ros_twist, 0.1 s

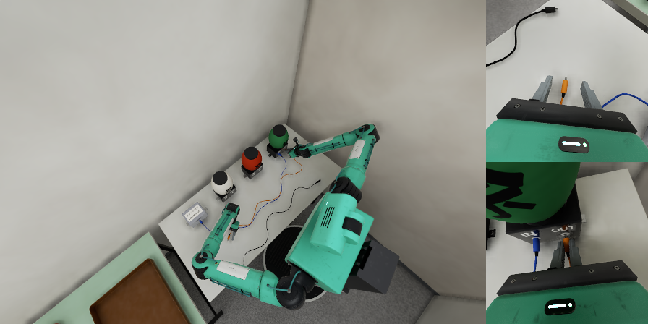R 496 -547 808, 65 -14 -74, -21 -98 1, 11. L 488 209 795, -21 64 -74, 95 31 1, 58. Base. Camera 210 264 2202, 32 -34 -88, -81 -59 -7

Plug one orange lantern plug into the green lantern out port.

right_twist: {linear: {x: 0.024, y: -0.003, z: 0.001}, angular: {x: 0.00, y: 0.00, z: 0.00}}
right_gripper: {position: 0.000}
left_twist: {linear: {x: 0.000, y: 0.000, z: 0.000}, angular: {x: 0.00, y: 0.00, z: 0.00}}
left_gripper: {position: 0.058}
cmd_vel: {linear: {x: 0.000, y: 0.000}, angular: {z: 0.00}}
